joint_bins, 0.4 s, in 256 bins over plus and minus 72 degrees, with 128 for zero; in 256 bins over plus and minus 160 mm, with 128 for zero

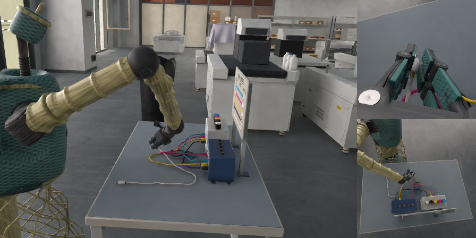R joints 125 20 31 108 18 -39 60, 639 45 81, -28 70 -66, 92 39 2, 14. Torso joints 585. Base. Camera 265 -1497 726, 30 91 -30, 95 -30 3

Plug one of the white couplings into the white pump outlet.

132 133 133 139 150 174 142 0 128 128 128 128
